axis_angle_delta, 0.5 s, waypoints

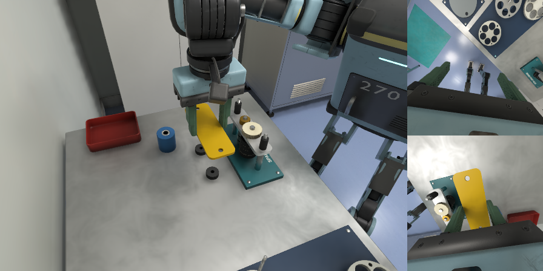R 546 -277 153, 0 0 -100, 86 -50 0, 51. L 483 130 217, 0 0 -100, 0 -100 0, 110. Base. Camera 837 -53 491, -55 -44 -71, -63 77 1

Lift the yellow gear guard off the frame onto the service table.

right position: 10.2 -3.3 -8.1; rotation: -0.58 -0.59 0.56 0.8; gripper: 4.1
left position: 0.0 0.0 0.0
base: 0.0 0.0 0.0
